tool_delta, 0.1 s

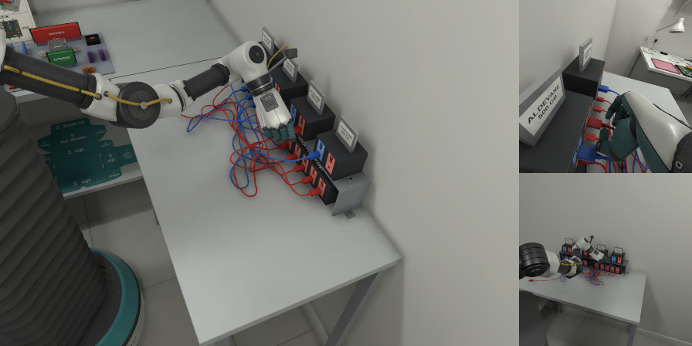R 119 707 768, 38 92 9, 27 -2 -96, 9, tips 17 30 106, 18 64 108, 6 43 74, -10 40 66, -22 39 59. Base. Camera 825, 4 75 66, 100 -6 0

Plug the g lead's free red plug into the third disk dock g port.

R500500494500500500503t501497500i500500500m500501499r500500500l500500500 B500500500
